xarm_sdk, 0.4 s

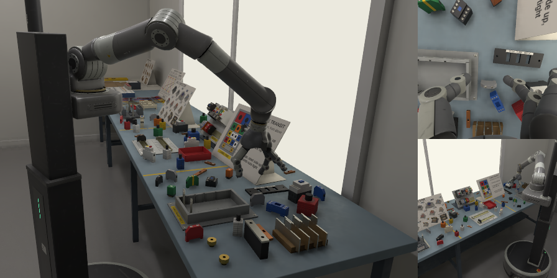R 444 -502 119, 6 16 -99, 93 -35 0, 70, tips 0 -48 175, 30 125 157, 0 46 178, -30 125 157. Base. Camera -520 -1282 608, 66 69 -29, 73 -68 3
arm.set_servo_cartesian([443.5, -501.9, 119.2, 179.9, -9.9, 69.2])
arm.set_gripper_position(390)
arm.move_thumb(0.0, -47.7, 175.2)
arm.move_index(30.3, 124.7, 156.7)
arm.move_middle(0.0, 45.5, 177.8)
arm.move_ring(-30.3, 125.1, 156.6)
base.move(0.0, 0.0, 0.0)

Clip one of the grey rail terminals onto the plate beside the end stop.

arm.set_servo_cartesian([439.6, -557.3, 100.8, 179.8, -9.8, 68.7])
arm.set_gripper_position(393)
arm.move_thumb(0.0, -48.1, 175.2)
arm.move_index(30.3, 124.2, 157.3)
arm.move_middle(0.0, 45.2, 177.8)
arm.move_ring(-30.3, 125.0, 157.2)
